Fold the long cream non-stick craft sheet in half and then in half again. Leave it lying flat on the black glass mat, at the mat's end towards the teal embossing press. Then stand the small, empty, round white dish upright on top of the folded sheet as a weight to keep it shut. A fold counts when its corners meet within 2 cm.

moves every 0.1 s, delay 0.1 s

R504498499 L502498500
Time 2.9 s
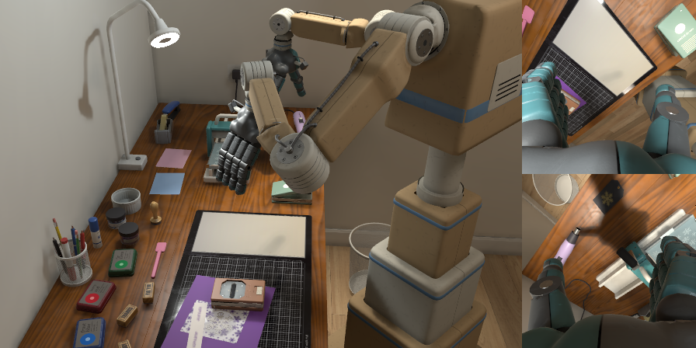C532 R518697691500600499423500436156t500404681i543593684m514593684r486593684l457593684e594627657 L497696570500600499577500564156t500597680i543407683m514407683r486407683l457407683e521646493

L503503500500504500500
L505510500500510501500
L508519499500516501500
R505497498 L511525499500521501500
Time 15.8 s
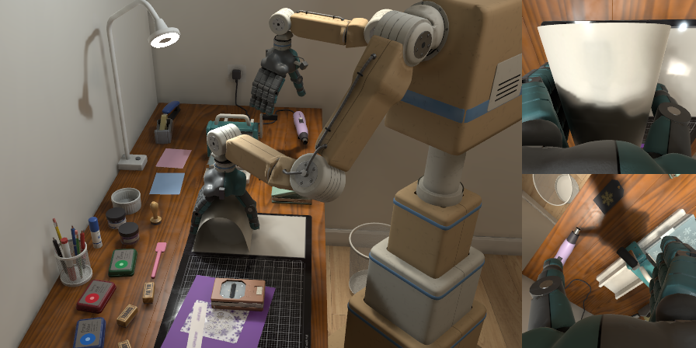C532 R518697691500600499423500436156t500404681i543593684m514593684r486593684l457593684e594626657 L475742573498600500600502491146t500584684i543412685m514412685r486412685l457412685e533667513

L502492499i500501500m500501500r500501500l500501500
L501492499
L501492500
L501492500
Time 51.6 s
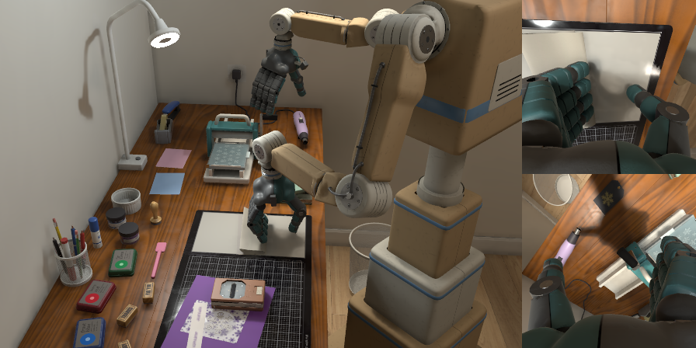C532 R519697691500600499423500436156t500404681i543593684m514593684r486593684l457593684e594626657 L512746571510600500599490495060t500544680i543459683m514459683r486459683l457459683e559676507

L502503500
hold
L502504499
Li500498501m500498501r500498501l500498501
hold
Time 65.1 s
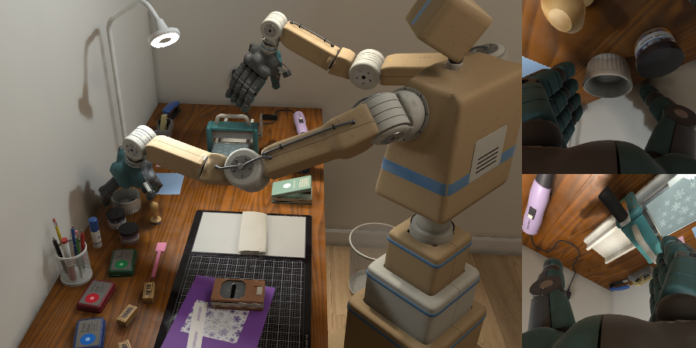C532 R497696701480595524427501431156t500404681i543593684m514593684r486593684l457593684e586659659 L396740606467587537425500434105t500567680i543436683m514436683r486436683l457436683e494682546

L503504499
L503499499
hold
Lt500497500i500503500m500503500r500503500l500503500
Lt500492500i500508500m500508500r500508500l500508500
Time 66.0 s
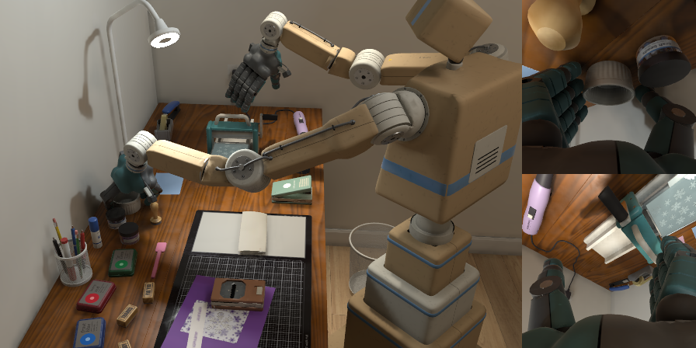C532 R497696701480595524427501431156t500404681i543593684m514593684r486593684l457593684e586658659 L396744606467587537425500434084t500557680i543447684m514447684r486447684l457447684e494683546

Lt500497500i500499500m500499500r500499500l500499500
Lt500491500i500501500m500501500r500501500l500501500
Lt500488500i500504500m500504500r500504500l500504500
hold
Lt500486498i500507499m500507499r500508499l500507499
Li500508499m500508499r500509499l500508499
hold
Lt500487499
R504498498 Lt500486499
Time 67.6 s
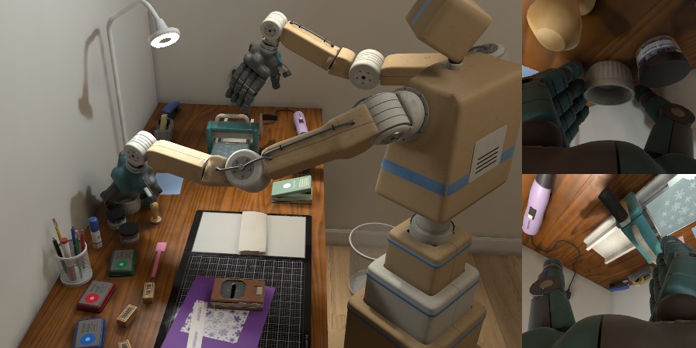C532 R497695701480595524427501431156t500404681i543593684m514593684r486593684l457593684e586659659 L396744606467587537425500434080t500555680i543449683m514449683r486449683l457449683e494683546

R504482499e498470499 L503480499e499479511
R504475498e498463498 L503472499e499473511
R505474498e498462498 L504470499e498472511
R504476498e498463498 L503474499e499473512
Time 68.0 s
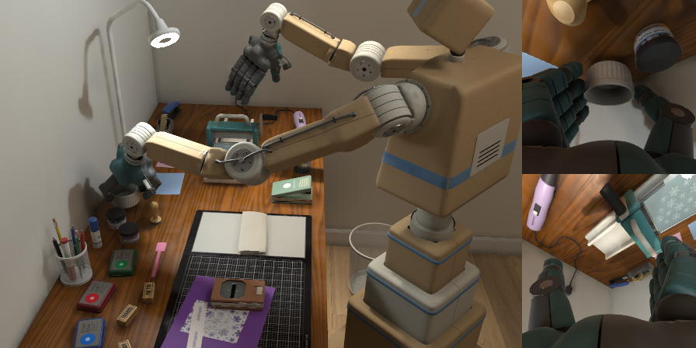C532 R497688701480595524427501431156t500404681i543593684m514593684r486593684l457593684e586652659 L396736606467587537425500434080t500555680i543449683m514449683r486449683l457449683e494677546

R504481499e498466498 L503479499e499475513
R504482499e498468498 L503481499t500486499i500507500m500507500l500507500e499475512
R504481499e498468498 L503479499t500486499i500507500m500507500r500507500l500507500e499475512
R505480498e498468498 L504478499e499475512
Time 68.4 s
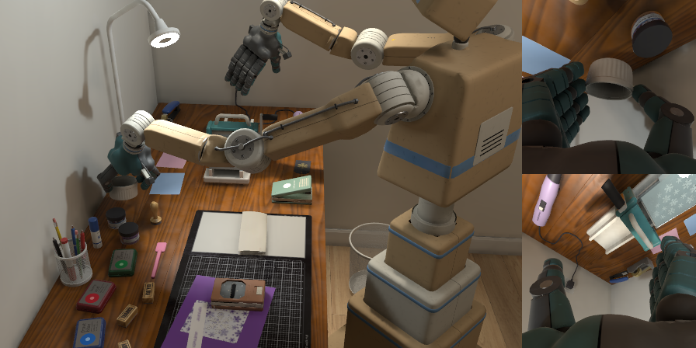C532 R497678701480595523427501431156t500404681i543593684m514593684r486593684l457593684e587640659 L395726606467587537425500434077t500553680i543451683m514450683r486451683l457451683e494666547

R505480498e498467498 L504478499e499474512
R504480498e498466498 L504478499e499474513
R504482498e498467498 L503480499e499474514
R505488498e498472498 L503486499e499476515
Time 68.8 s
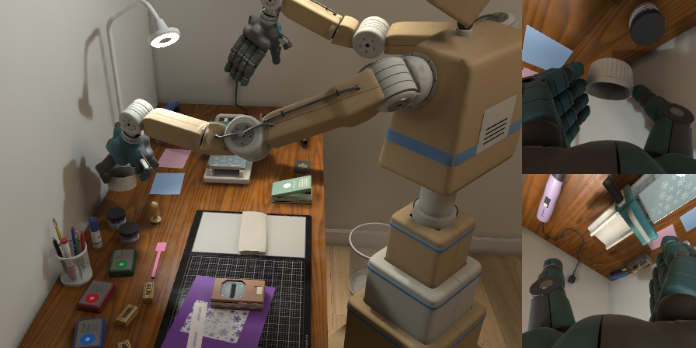C532 R497671701480595524427501431156t500404681i543593684m514593684r486593684l457593684e587633658 L396719606467587537425500434077t500553680i543451683m514451684r486451683l457451683e495659547

hold
hold
hold
hold
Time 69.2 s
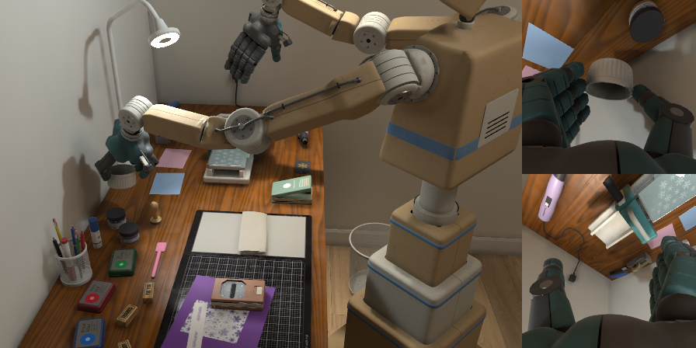C532 R497670701480595523427501431156t500404681i543593684m514593684r486593684l457593684e587629658 L396718606467587537425500434077t500553680i543451684m514451684r486451683l457451683e495655548

hold
L514495495
L527496491
L538498486
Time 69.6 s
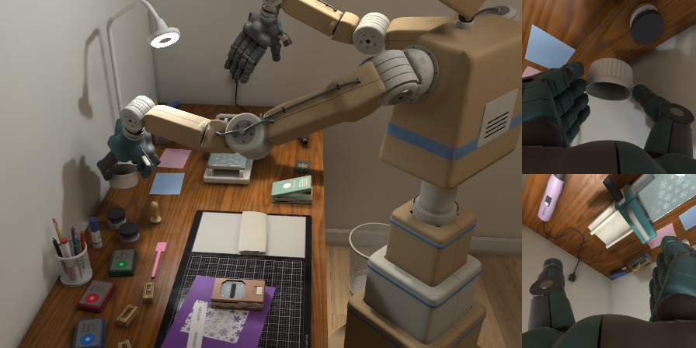C532 R497670701480595523427501431156t500404681i543593684m514593684r486593684l457593684e587630658 L399718605467587537425500433077t500553680i543451684m514451684r486451684l457451684e496657545

L544497485
L547497484
L549498484500501500500
L551499483
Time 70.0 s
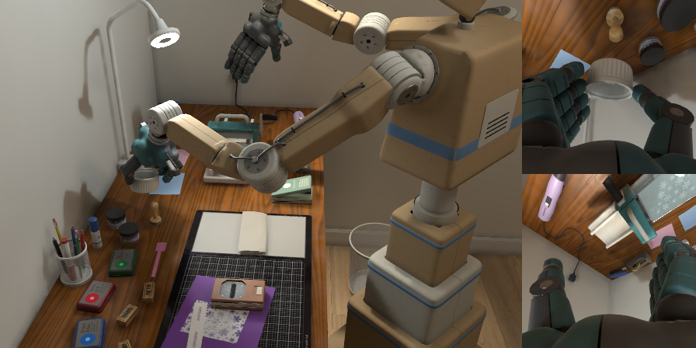C532 R497669701480595523427501431156t500404681i543593684m514593684r486593684l457593684e587629658 L420717598466586537426499433077t500553680i543451684m514451684r486451684l457451684e505667517

L549498483500501499500
L549498483
L549498483
L549499482500501499500
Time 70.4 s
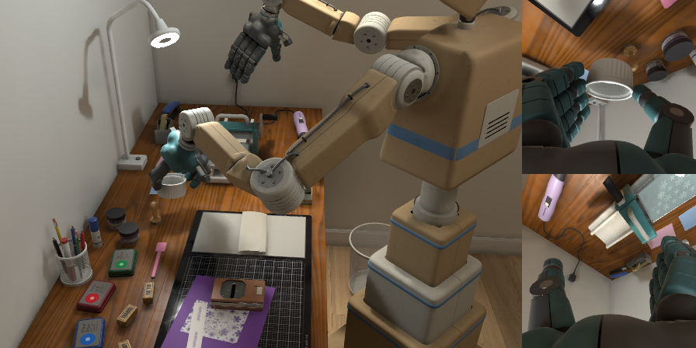C532 R497669701480595523427501431156t500404681i543593684m514593684r486593684l457593684e587629658 L438718591466586537425499433077t500553680i543451684m514451684r486451684l457451684e511665503

L548501482500502499500
L548504483
L548507483
L547509483
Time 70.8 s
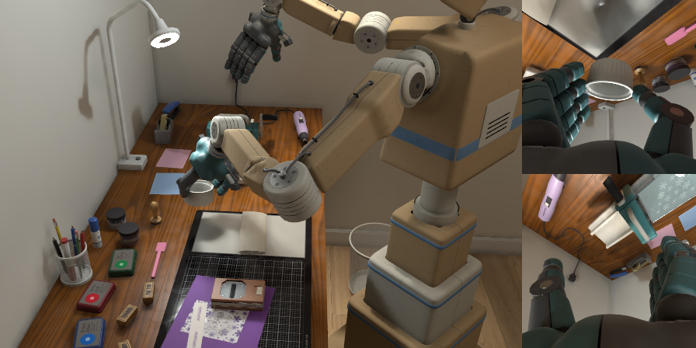C532 R497669701480595523427501431156t500404681i543593684m514593684r486593684l457593684e587629658 L461720583466586538425499434077t500553680i543451684m514451684r486451684l457451684e519657483

L547510483500501499500
L547509483
L547509483
L546509484
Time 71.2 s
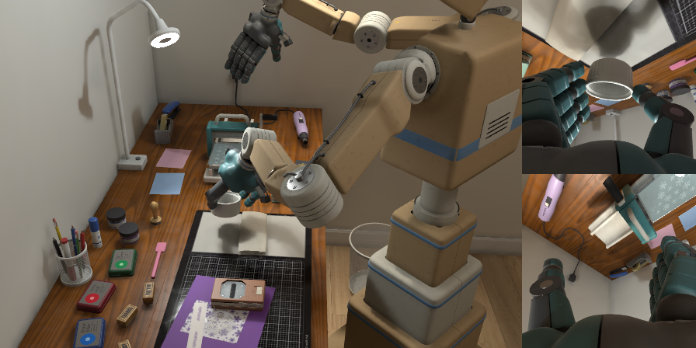C532 R497669701480595523427501431156t500404681i543593684m514593684r486593684l457593684e587629658 L478724576466586538424499435077t500553680i543451684m514451684r486451684l457451684e526653475

L542508485500501499500
L534506488
L525503491
L514501496
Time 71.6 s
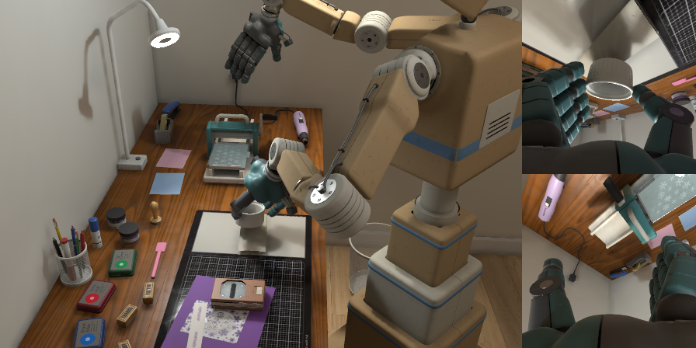C532 R498669701480595523427501431156t500404681i543593684m514593684r486593684l457593684e587628658 L495728570467586538424499435077t500553680i543451684m514451684r486451684l457451684e539655467

hold
hold
hold
L502499499501500500500
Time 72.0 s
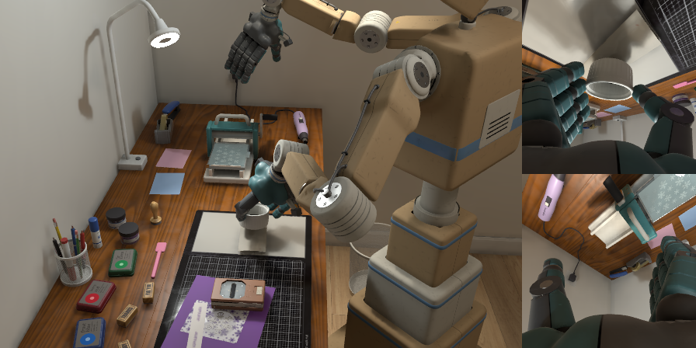C532 R497669701480595524427501431156t500404681i543593684m514593684r486593684l457593684e587628658 L496729570467586538424500435077t500553680i543451684m514451684r486451684l457451684e540656466

L502500498502500500500
L502501498502500500500
R503498499 L502501498502500500500
L502501499502500500500
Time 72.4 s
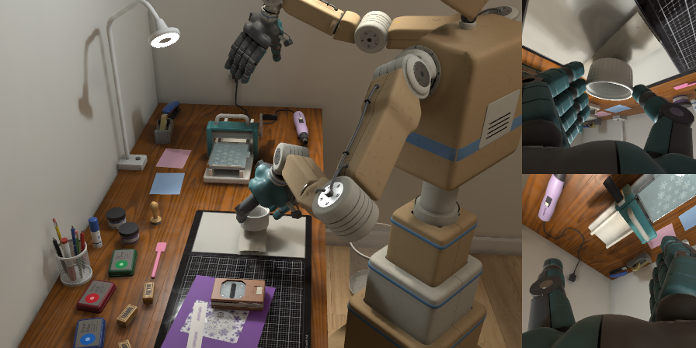C532 R497669701480595524427501431156t500404681i543593684m514593684r486593684l457593684e587628658 L496730569468585541424502435077t500553680i543451684m514451684r486451684l457451684e542655465

L502501498502500499500
L502501498502500499500
L502501498502500500500
R504499499 L502501499502500500500
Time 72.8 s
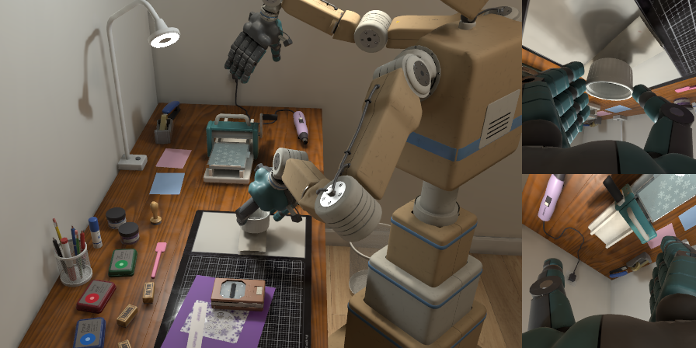C532 R497669701480595524427501431156t500404681i543593684m514593684r486593684l457593684e587628658 L496731569469585543424504436077t500553680i543451684m514451684r486451684l457451684e542654464

L502500499502500500500
L502501499502499500500
L501501498502499500500
L502501498503500500500
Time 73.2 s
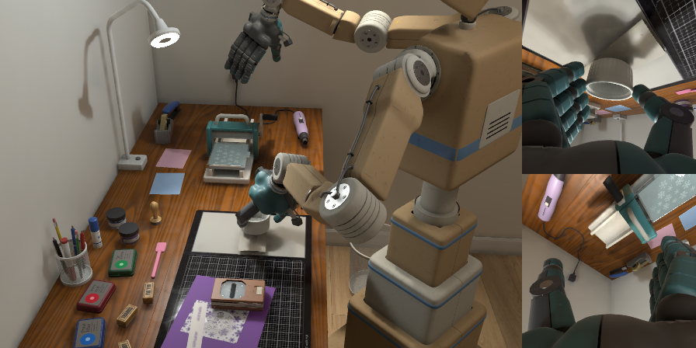C532 R497670701480595524427501431156t500404681i543593684m514593684r486593684l457593684e587628658 L497733569468583546424507435077t500553680i543451684m514451684r486451684l457451684e545654464

R503498499 L502501498
L502501499502500500500
L502500499502500500500
L502501498502500500500
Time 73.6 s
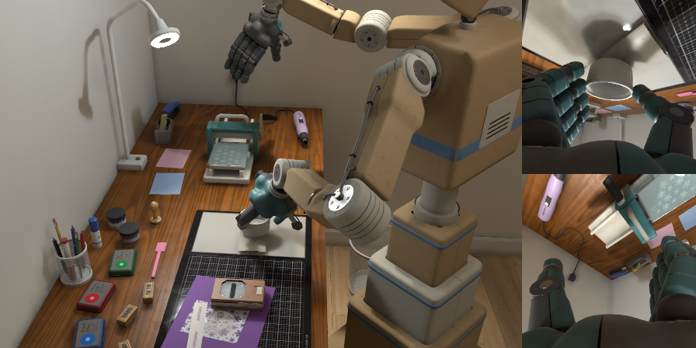C532 R497669701480595524427501431156t500404681i543593684m514593684r486593684l457593684e587628658 L497734568469582548424509436077t500553680i543451684m514451684r486451684l457451684e546654463

L502501498502500500500
hold
hold
hold
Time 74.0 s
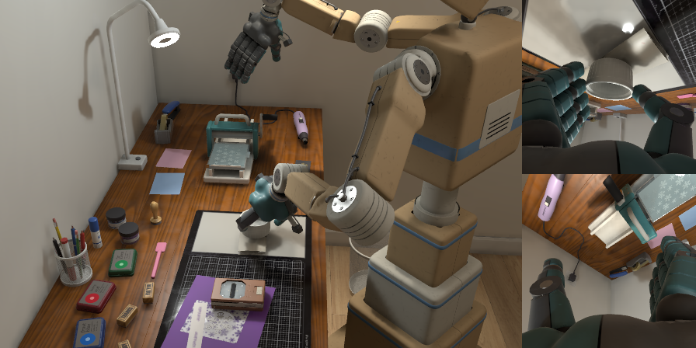C532 R497669701480595524427501431156t500404681i543593684m514593684r486593684l457593684e587628658 L497735568469581550424511436077t500553680i543451684m514451684r486451684l457451684e548654462

L501498500
L501501500
L501503500
L501503500
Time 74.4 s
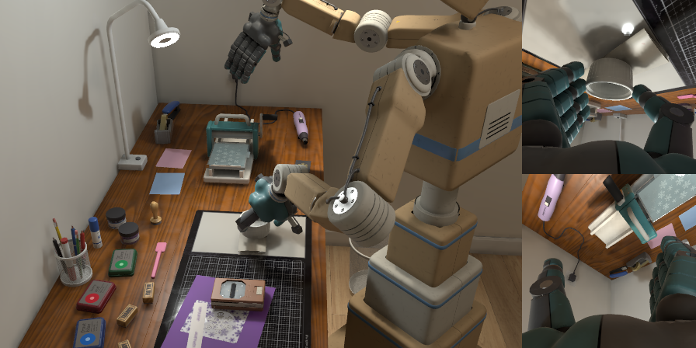C532 R497669701480595524427501431156t500404681i543593684m514593684r486593684l457593684e587628658 L497737568469581550424510436077t500553680i543451684m514451684r486451684l457451684e549657463

L502503499
L502503499
L501504499
L501497499
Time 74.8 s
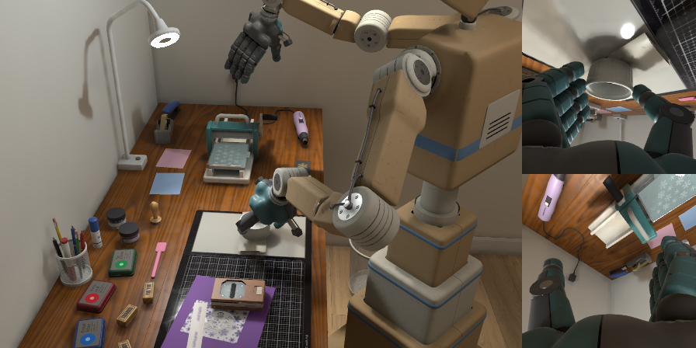C532 R497669701480595524427501431156t500404681i543593684m514593684r486593684l457593684e587628658 L497738568469581550424511436076t500553680i543451684m514451684r486451684l457451684e551659463

R503499499
L501498500
hold
hold
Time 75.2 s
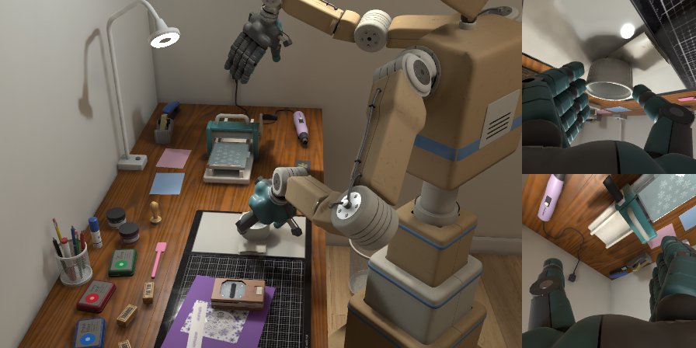C532 R497670701480595524427501431156t500404681i543593684m514593684r486593684l457593684e587628658 L497738568469581550424511436077t500553680i543451684m514451684r486451684l457451684e551658463

hold
Lt500488499i500505499m500505499r500505499l500505499
Lt500496500i500502500m500502500r500502500l500502500
Lt500501500i500499500m500499500r500499500l500499500
Li500499500m500499500r500499500l500499500
Lt500502500i500498500m500498500r500498500l500498500
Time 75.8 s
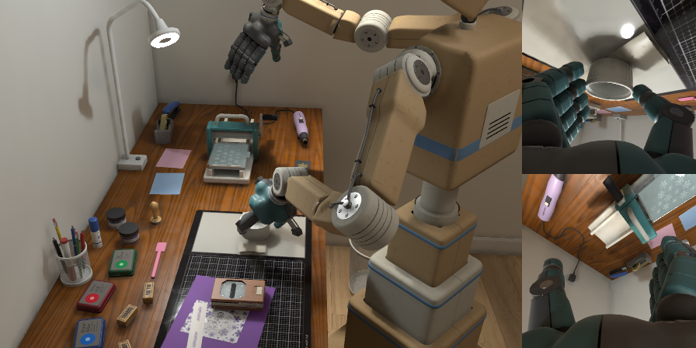C532 R497670701480595524427501431156t500404681i543593684m514593684r486593684l457593684e587628658 L497738568469581550424511436081t500556680i543449683m514449683r486449683l457449683e551658463

Lt500502500i500497500m500497500r500497500l500497500
Lt500505500i500495500m500494500r500495500l500495500
Lt500511500i500490500m500488500r500490500l500490500
Lt500515500i500485500m500485500r500485500l500485500
Lt500512500i500488500r500488500l500488500
hold
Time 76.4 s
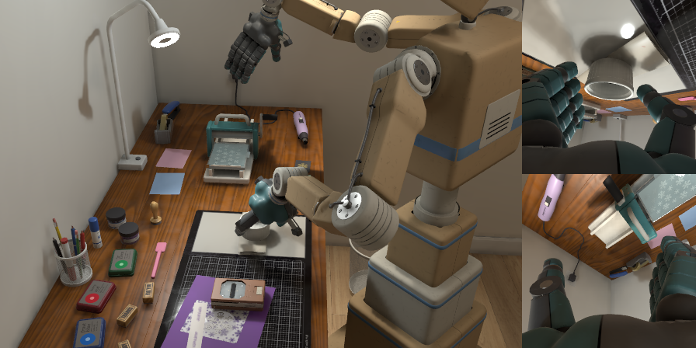C532 R497670701480595524427501431156t500404681i543593684m514593684r486593684l457593684e587628658 L497738568469581550424511436105t500566680i543436684m514436684r486436684l457436684e551658463

Lm500497500
hold
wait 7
R503497499
R503492499e498485498 L501493500e498497502
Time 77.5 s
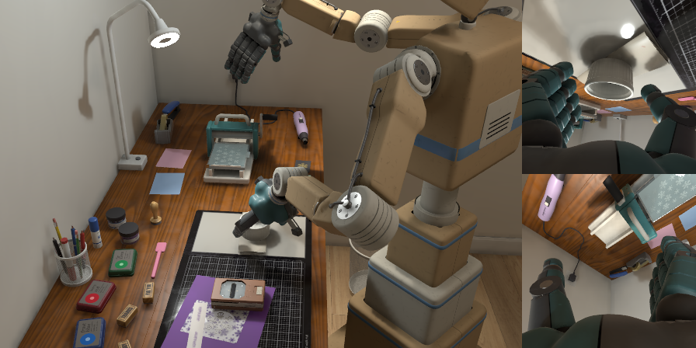C532 R497670701480595524427501431156t500404681i543593684m514593684r486593684l457593684e587628658 L497738568469581550424511436111t500570680i543433684m514433684r486433684l457433684e551658463

R503485499e498478498 L501485500e498489502
R504478499e499472498 L502478500e497482501
R505474499e498468499 L502474499e493476500
R504475499e498469498 L502475499e494477501
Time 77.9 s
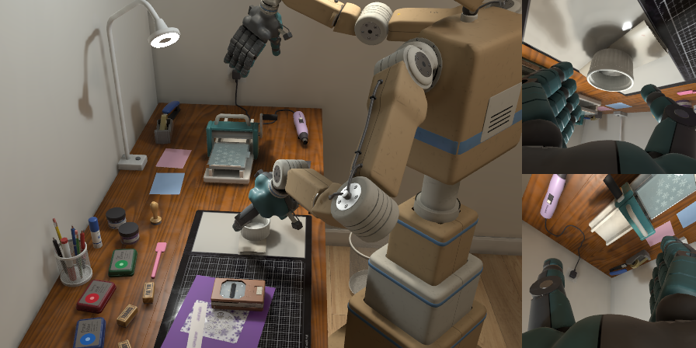C532 R497661701480595524427501431156t500404681i543593684m514593684r486593684l457593684e587619658 L497730568469581550424511436111t500570680i543433684m514433684r486433684l457433684e549650463

R503478499e498471498 L501478499e497482502
R504480499e498472498 L501479500e499484502
R504480499e499472498 L501480500e500485503
R504480499e499473498 L502480500e500485502
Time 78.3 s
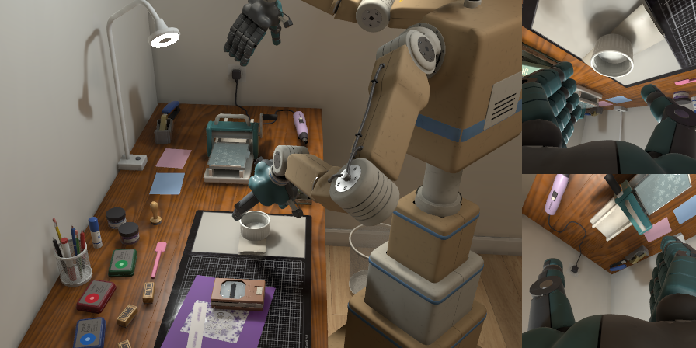C532 R497653701480595524427501431156t500404681i543593684m514593684r486593684l457593684e587612658 L497722568469581550424511436111t500570680i543433684m514433684r486433684l457433684e549643462

R504480499e498473498 L502479500e498484502
R504481499e498474498 L501481499e499485502
R504481499e498473498 L501481499e499485502
R504480498e498473498 L501480500e499484502
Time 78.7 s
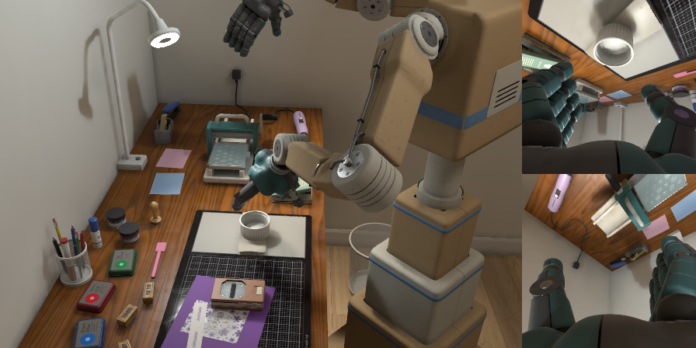C532 R497645701480595524427501431156t500404681i543593684m514593684r486593684l457593684e587602658 L497713568469581550424511436111t500570680i543433684m514433684r486433684l457433684e549633462

R504479498e498473498 L502479500e498484502
R504481499e498474498 L502481500e500486503
R504486499e499476498 L502486499e504492504
Re499484498 L501493499e504499504
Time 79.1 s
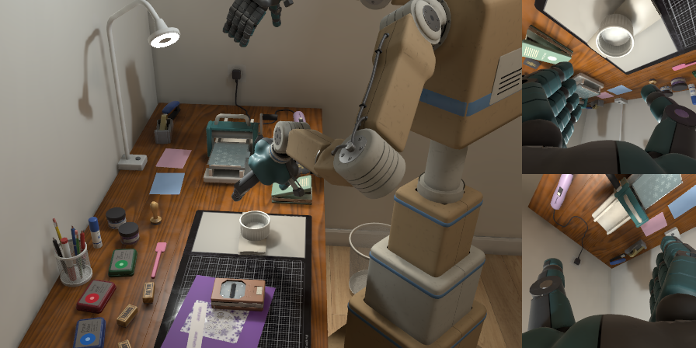C532 R497638701480595524427501431156t500404681i543593684m514593684r486593684l457593684e587596658 L497706568469581550424511436111t500570680i543433684m514433684r486433684l457433684e550628463

L501497500e501502504
hold
hold
hold
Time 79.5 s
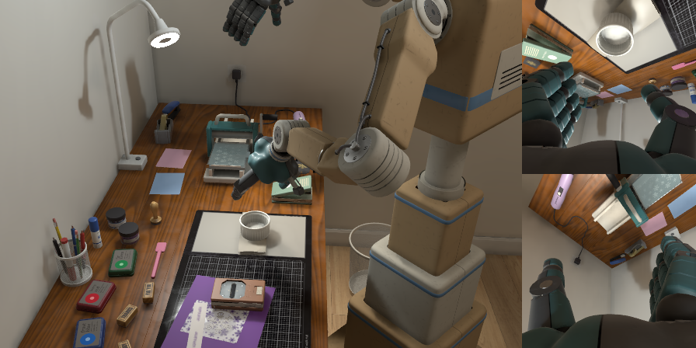C532 R497637701480595523427501431156t500404681i543593684m514593684r486593684l457593684e587594658 L497706568469581550424511436111t500570680i543433684m514433684r486433684l457433684e552627463

hold
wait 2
R504498499
hold
hold
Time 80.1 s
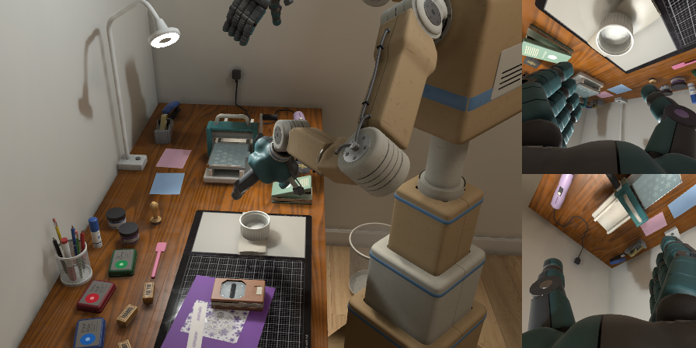C532 R497637701480595524427501431156t500404681i543593684m514593684r486593684l457593684e587594658 L497706568469581550424511436111t500570680i543433684m514433684r486433684l457433684e552627463

hold
hold
hold
hold
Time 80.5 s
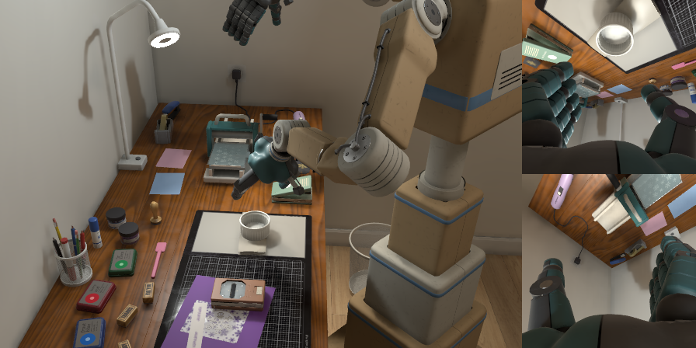C532 R497637701480595524427501431156t500404681i543593684m514593684r486593684l457593684e587594658 L497706568469581550424511436111t500570680i543433684m514433684r486433684l457433684e552627463

hold
hold
hold
hold
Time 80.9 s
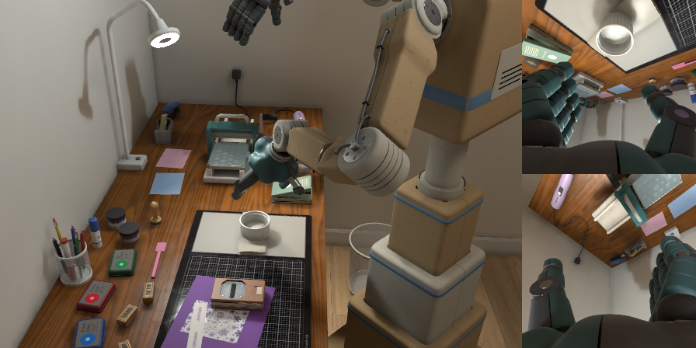C532 R497637701480595524427501431156t500404681i543593684m514593684r486593684l457593684e587594658 L497706568469581550424511436111t500570680i543433684m514433684r486433684l457433684e552627463

done
